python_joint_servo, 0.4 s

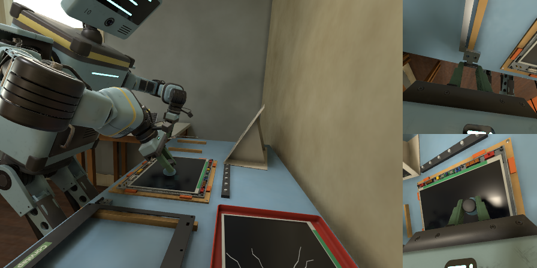R joints 104 42 -103 132 34 -67 107, 437 -88 61, 51 29 -81, 3 -95 -32, 26. L joints 90 75 -77 133 87 -92 59, 311 320 78, -21 0 -98, 1 -100 0, 29. Torso joints 410. Base. Camera 619 -767 311, -12 97 -19, 99 13 5
right.servo_j([1.813, 0.725, -1.806, 2.308, 0.586, -1.177, 1.862])
right.gripper.move(0.026)
left.servo_j([1.578, 1.302, -1.348, 2.328, 1.519, -1.608, 1.029])
left.gripper.move(0.029)
torso.move(0.410)
base.move(0.000, 0.000, 0.000)

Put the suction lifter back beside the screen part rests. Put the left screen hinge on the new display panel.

right.servo_j([1.800, 0.722, -1.795, 2.347, 0.590, -1.441, 2.079])
right.gripper.move(0.000)
left.servo_j([1.580, 1.303, -1.347, 2.329, 1.520, -1.610, 1.030])
left.gripper.move(0.000)
